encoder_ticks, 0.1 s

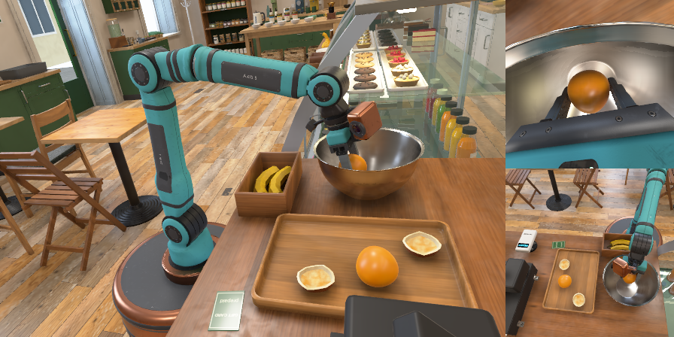R joints 12 0 101 0 64 0, 699 -135 959, 25 -5 -97, 20 98 0, 66. Camera 716 -955 1394, -30 84 -45, 95 27 -14
2184,2047,3195,2050,2779,2043,66

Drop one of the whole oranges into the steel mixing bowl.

2183,2048,3203,2050,2770,2044,90
